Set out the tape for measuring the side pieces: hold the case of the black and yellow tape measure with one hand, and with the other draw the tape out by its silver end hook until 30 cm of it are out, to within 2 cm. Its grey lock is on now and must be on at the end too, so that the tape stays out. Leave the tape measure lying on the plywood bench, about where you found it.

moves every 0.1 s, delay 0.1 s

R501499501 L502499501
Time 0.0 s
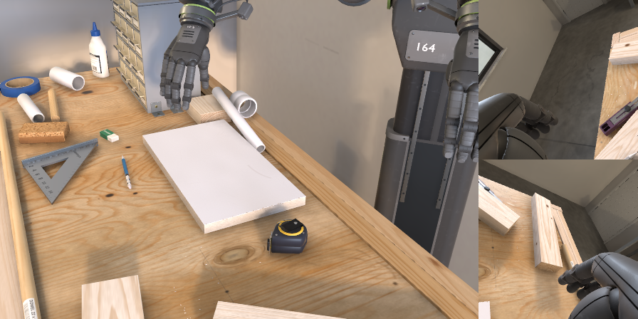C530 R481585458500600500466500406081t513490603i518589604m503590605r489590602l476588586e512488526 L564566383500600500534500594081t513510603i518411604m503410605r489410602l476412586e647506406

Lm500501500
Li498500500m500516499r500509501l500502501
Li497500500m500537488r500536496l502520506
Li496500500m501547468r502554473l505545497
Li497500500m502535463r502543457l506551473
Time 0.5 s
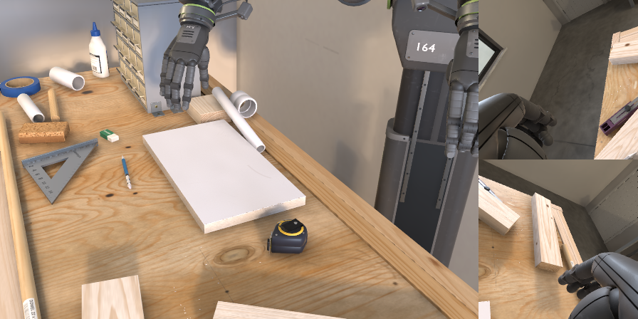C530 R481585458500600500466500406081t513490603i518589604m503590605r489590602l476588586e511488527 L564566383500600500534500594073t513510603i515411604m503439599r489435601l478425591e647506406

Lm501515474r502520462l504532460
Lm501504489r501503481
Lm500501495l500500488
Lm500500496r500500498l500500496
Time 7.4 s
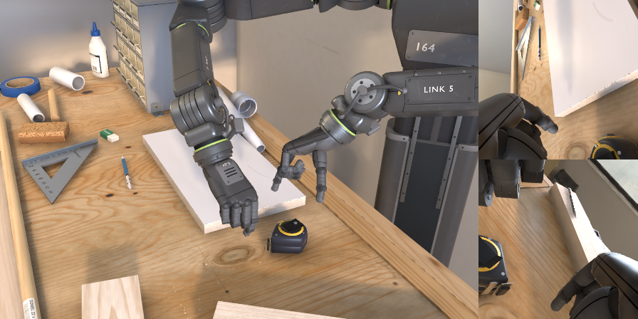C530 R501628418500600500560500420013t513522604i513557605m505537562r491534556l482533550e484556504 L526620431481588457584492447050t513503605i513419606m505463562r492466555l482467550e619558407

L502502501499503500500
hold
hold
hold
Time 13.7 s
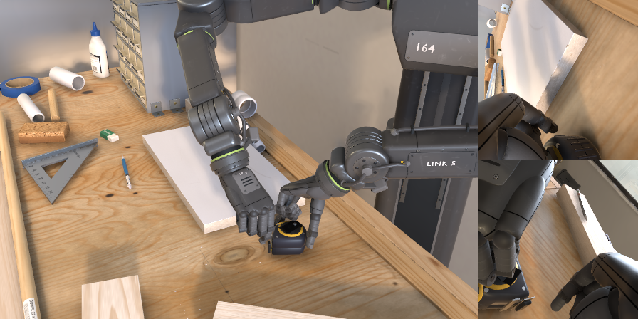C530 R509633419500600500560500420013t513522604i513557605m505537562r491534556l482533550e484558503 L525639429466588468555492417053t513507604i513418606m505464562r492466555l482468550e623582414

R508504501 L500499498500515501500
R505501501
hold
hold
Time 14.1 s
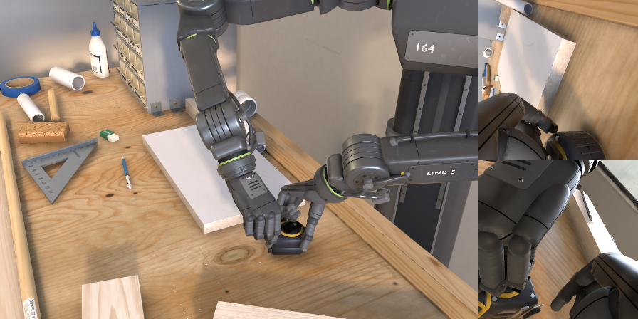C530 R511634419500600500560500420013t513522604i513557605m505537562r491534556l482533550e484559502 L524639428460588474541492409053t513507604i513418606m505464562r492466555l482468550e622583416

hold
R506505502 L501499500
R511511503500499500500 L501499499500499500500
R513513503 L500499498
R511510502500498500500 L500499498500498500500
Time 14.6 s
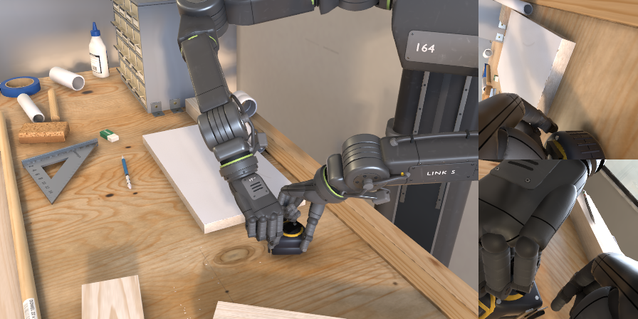C530 R513637420500600500561500421013t513522604i513557605m505537562r491534556l482533550e485560501 L524639428460588474542492409053t513507604i513418606m505464562r491466555l482468550e622583416

hold
hold
R502500501
Rt500502500i500499500
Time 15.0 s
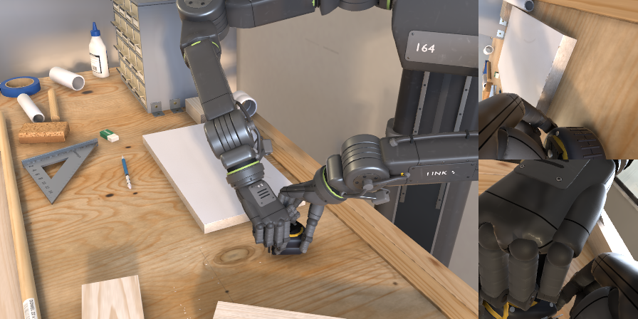C530 R515639420501600500562500422013t513522604i513557605m505537562r491534556l482533550e485561501 L524639427461588474543492410053t513507604i513418606m505464562r491466555l482468550e621583416

Rt500504500i500496500
hold
Rt500504500i500496500
Rt500503500i500496500
Rt500503500i500496500
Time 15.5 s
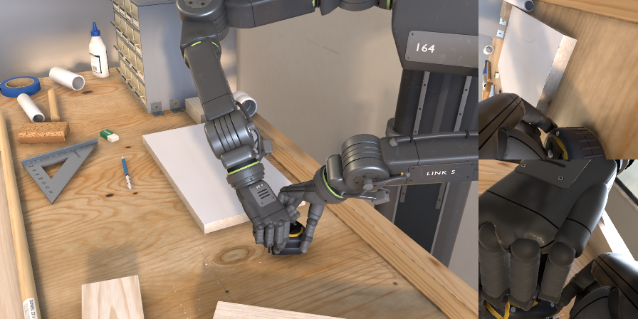C530 R515639420501600500562500422006t513526604i513553605m505537562r491534556l482533550e485561501 L524639427461588474543492410053t513507604i513418606m505464562r492466555l482468550e621583416

Rt499503500i500496500
Rt499499500i500496500
Ri501495500
Rt501505499i501496499
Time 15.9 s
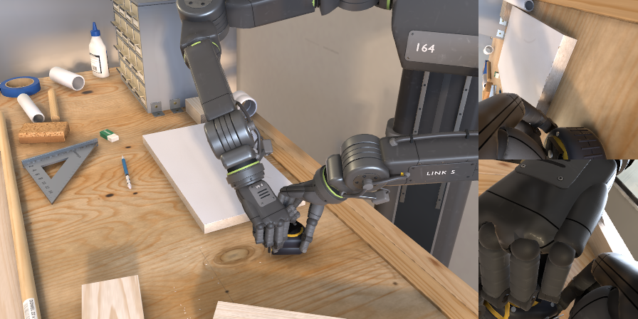C530 R515639420501600500562500422004t513527604i513549606m505537562r491534556l482533550e485561501 L524639427461588474543492410053t513507604i513418606m505464562r492466555l482468550e621583416

Rt501511497i502491496m500500498r500500498l500500498
Rt501510497i501493496m501500497
Ri501492497r500500497 Lt500496500i500499499
Rm500500497l501500498 L502499501t500491500i500505499
Rt500508498r500500498 Lt500488500i500508499
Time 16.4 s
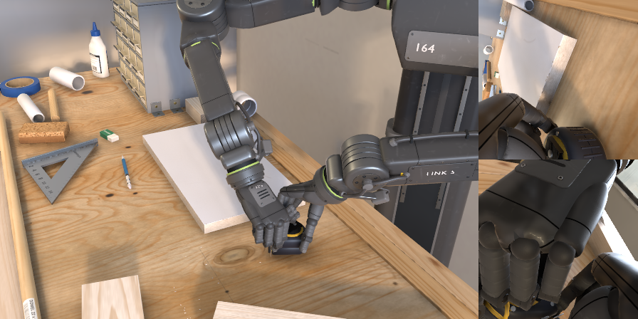C530 R515639420501600500562500422001t513529604i514548605m506537559r491534554l482533548e485561501 L524639427461588474543492410052t513506604i513418606m505464562r492466555l482468550e621583416

Rm500500497r500500498l501500498 Lt500490500
Lt500497500i500499500
Rm500500498r500500498l500500498 Lt501491501i501508502m500500498r500500498l500499499
Rm500500498r500500498l500500498 Lt501483501i501517502m500500497l500500498
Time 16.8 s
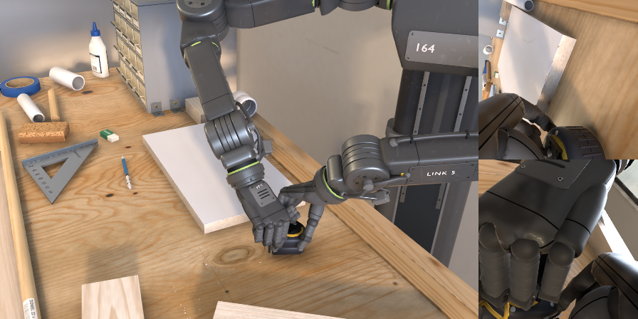C530 R515639420501600500562500422002t513529604i513548605m506537556r492534551l483533546e485561501 L524639427461588474543492410043t513498604i513421605m505464562r492466555l482468550e621583416

Lt501481500i501519501r500500497
Rm500500498r500501498l500501498 Lt501481499i501519500m500500497l501500498
Lr500500498l501499498
Lm500500497r500500498
Lr500500498l500500498
Rm500501499r500501499l500501500
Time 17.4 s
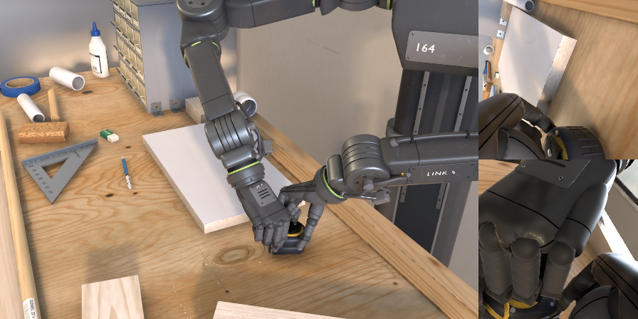C530 R515639420501600500562500422002t513529604i513548605m505537554r492534548l482534543e485561501 L524639427461588474543492410040t512496605i513423606m505463557r492466551l483467546e621583416

Lm500500498r500500498l500500498
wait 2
R499499501 Lm500499498r500499498l500499499
R496499500
R492499500
R488499500t500510497i502489496r499501499
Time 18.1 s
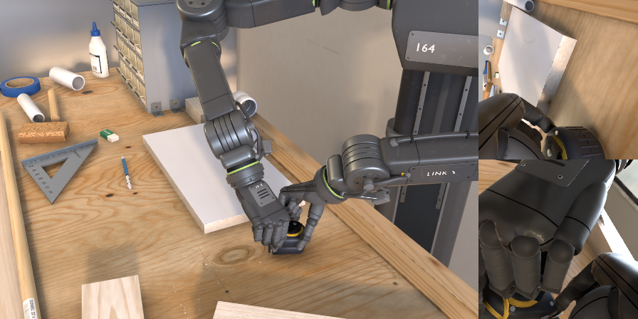C530 R514639420501600500562500422002t513529604i514548605m505538553r492535547l482535543e485561501 L524639427461588474543492410041t511496605i513423606m505463554r492466548l482466544e621583416

R484499500500500502500t500512496i502488495 L502499501499501500500
R479499499t501514495i502488495 L502499501499502500500
R470499499500500504500t501516494i502487495 L502499501500503500500
R461499499500500506500t501517493i502486494 L502499501500503500500
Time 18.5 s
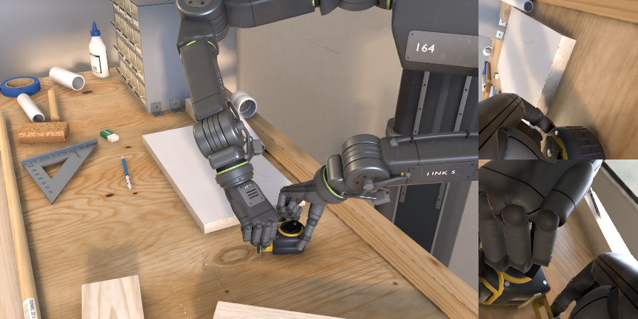C530 R508639420499600500562501422000t513530604i515545604m505538553r491536547l482535543e485561502 L524639427460588474542492409041t513496605i512423606m505462553r492465548l482466543e621583416

R452499499501500508500t502518493i502485493
R445499498501500509500t501514494i500487494
R440499498501500510500t501513496i501490496
R437499498501500511500t500514495i502488495
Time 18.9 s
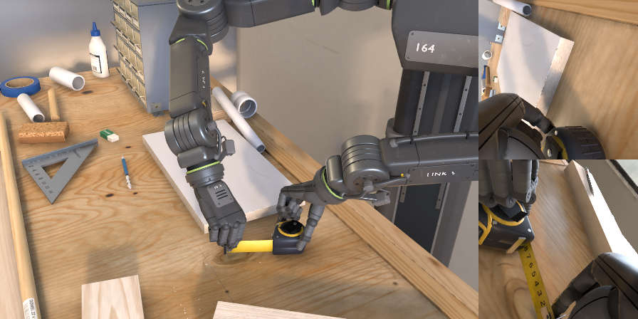C530 R493639419492600501562506422000t513531604i514545604m506538553r491536547l482535543e485560502 L524639427460588475540492409041t513496605i512424606m505462553r492465548l482466543e621583416

R436499498501499511500t501516494i503486494
R436499498501499511500t501517493i503485493
R437499498501499511500
R439499498501499511500t498511496i500491496
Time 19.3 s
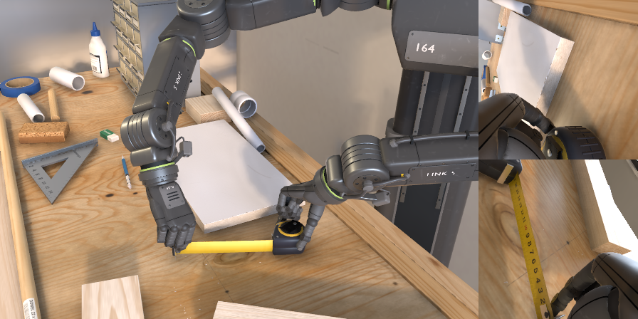C530 R471639418481598502562514422000t515531604i516545605m505538553r491536547l482535543e485562498 L524639427460588475540492409041t513496605i512423606m505462553r492465548l482466543e621583416

R443499498501499510500t500513495i501489495 Lt499482499i503519500m500500499r500499499l500499499
R449499499501499509500t501515494i502487494
R459499499501499508500t501517493i502485493
R468499500501500507500t502517493
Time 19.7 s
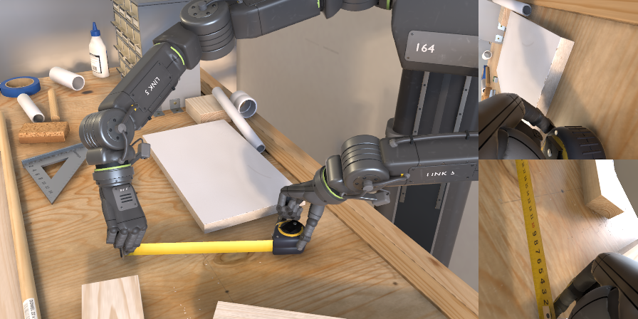C530 R450639418471596503561521424000t512531604i514546605m506538553r491536547l482535543e488565488 L524639427460588475540492409041t513496605i512423606m505462553r492465547l482465543e621583416

R478498500t499514495i500488495
R487498501500500504500t495517493i496486493
Ri496485493
R499499501t497514494i498487494
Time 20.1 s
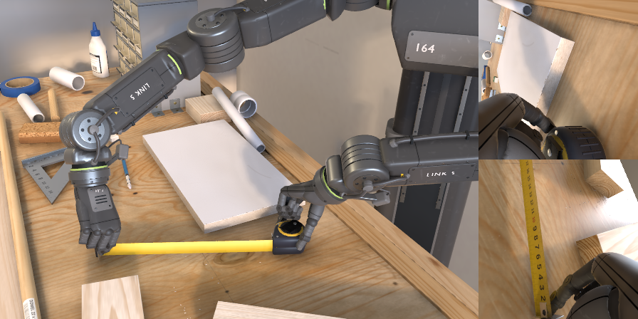C530 R440639418465594503560525424000t517531604i520546605m505538553r491536547l482535543e492567478 L524639427460588475540492409041t513496605i512423606m505462552r492465547l482465542e621583416

Rt496516493i496486493
Rt497517493i498485493
hold
Lt498482499r499499500
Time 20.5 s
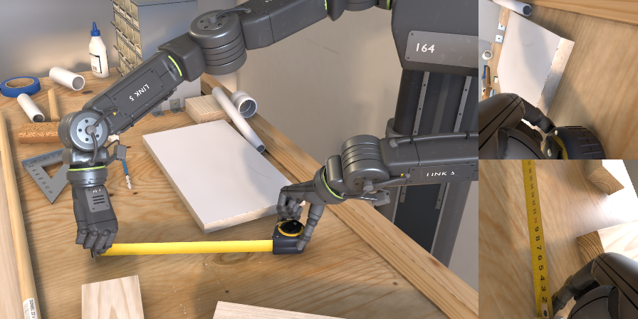C530 R439639417465593503560525424000t516531604i518546605m505538553r491536547l482535543e493567477 L524639427460588475540492409041t513496605i512423606m505462552r492465547l482465542e621583416

hold
hold
L502499501500500500500
L501499501500497500500
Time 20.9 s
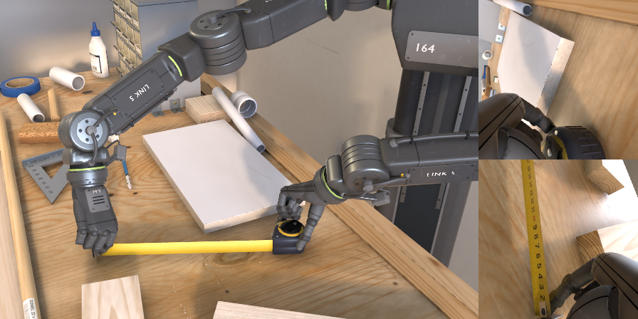C530 R439639417464593503560525424000t517531604i520546605m505538553r491536547l482535543e493567477 L524639427460588475540492409041t513496605i512423606m505462552r491464547l482465542e621583416

L500499501500494500500
L499499500499491500500
L498499500499490500500
L498499499500490500500
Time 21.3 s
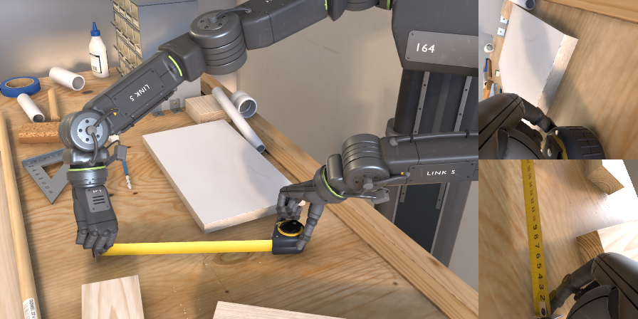C530 R439639417464593503560525424000t517531604i520546605m505538553r491536547l482535543e493567477 L523639427461588473545492411041t511496605i513423606m505462552r491464547l482465542e622583416

L499499499500491500500t503483499i501520499
L500499500500493500500
L500500500499494500500
hold
